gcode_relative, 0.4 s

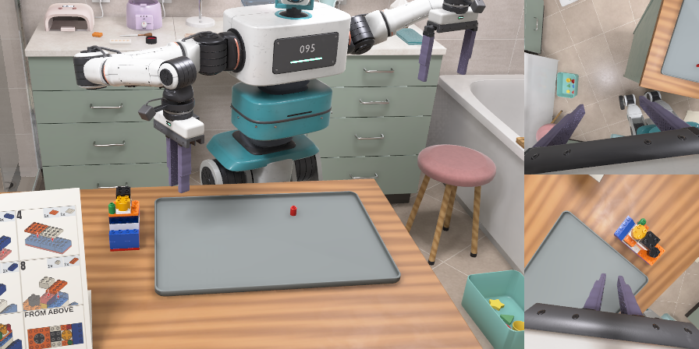R 349 -454 130, 1 -1 -100, -98 -18 0, 27. L 364 288 297, 0 0 -100, 0 -100 0, 128. Base. Camera 1511 -936 838, -75 45 -48, 49 87 5

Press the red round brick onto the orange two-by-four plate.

T1 G91 G1 X14.7 Y86.0 Z-19.2 A-0.1 B0.0 C8.6 S27.4
